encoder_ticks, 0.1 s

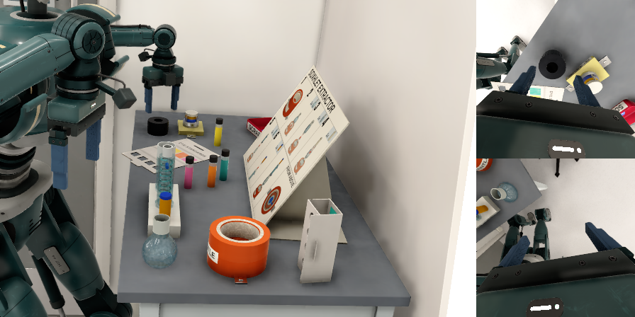R joints 123 83 -87 138 -60 110 -120, 249 -302 1108, -1 -1 -100, 0 -100 1, 110. L joints 105 137 -101 124 81 -95 125, 133 538 929, 1 -1 -100, 68 74 0, 74. Torso joints 397. Base. Camera 639 -1169 1539, -14 91 -39, 98 19 10
3449,2992,1054,3616,1371,3304,688,110,3239,3607,896,3455,2968,971,3467,74,397,0,0,2048

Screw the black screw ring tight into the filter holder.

3449,2993,1054,3617,1370,3303,688,110,3237,3628,879,3469,2955,986,3507,74,397,0,0,2048
